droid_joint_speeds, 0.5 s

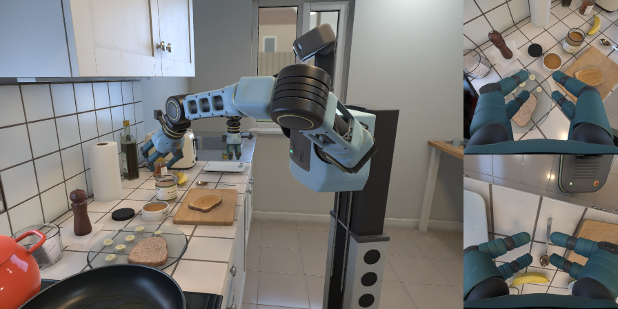R joints 65 117 -67 134 -82 82 110, 282 -419 114, 1 0 -100, 0 100 0, 24, tips 19 -20 109, 19 20 109, -19 20 109, -19 -20 109. L joints 130 40 -122 101 -58 38 -95, 553 51 256, 39 -55 -74, -81 -59 1, 35, tips 19 25 131, 19 -26 131, -19 -26 131, -19 26 131. Torso joints 746. Base. Camera 428 892 489, -10 -96 -25, -99 11 0

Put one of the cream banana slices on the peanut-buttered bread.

[0.00, 0.00, 0.00, 0.00, 0.00, 0.00, 0.00, 0.79, 0.000, 0.000, 0.000, 0.000, 0.000, 0.000, 0.000, 0.000, 0.000, 0.000, 0.000, 0.000, -1.20, 0.15, 0.53, -0.18, 0.10, -0.56, -1.04, 0.71, 0.000, 0.000, 0.002, 0.000, 0.005, 0.002, 0.000, 0.005, 0.002, 0.000, -0.005, 0.002, 0.000, 0.000, 0.000, 0.000]
